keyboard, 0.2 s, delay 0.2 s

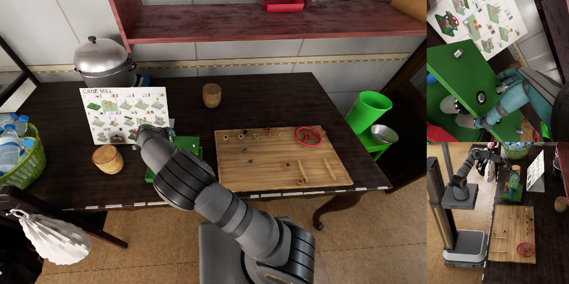R -185 636 490, 18 98 4, 1 -4 100, 81, tips 15 -15 100, 26 83 105, 1 82 108. Base. Camera 1543, 0 79 61, 100 0 0

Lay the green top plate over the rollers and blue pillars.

> s1 x11
